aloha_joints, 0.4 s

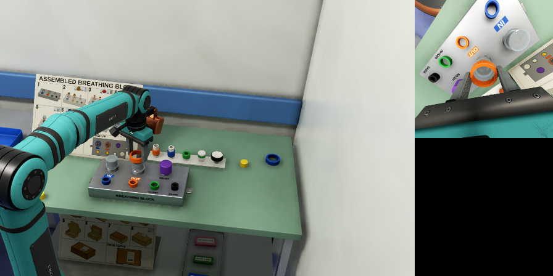R joints 30 -7 111 0 76 15, 509 -256 918, 0 0 -100, 71 71 0, 55. Base. Camera -713 -251 1845, 80 -17 -57, -16 -99 5
[0.520, -0.121, 1.943, 0.001, 1.324, 0.264, 0.50, 0.000, 0.000, 0.000]

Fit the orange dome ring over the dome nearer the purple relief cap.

[0.520, -0.116, 1.957, 0.003, 1.304, 0.264, 0.45, 0.000, 0.000, 0.000]
